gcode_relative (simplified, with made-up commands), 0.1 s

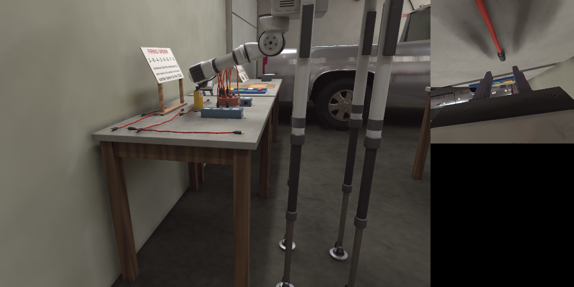R 695 -550 850, -3 -76 -65, 100 -5 0, 44. Base. Camera 151 1243 1102, 26 -92 -31, -96 -26 -3

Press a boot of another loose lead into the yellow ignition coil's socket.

G91 G1 X1.9 Y1.0 Z-6.0 A0.0 B0.0 C0.0 S27.9
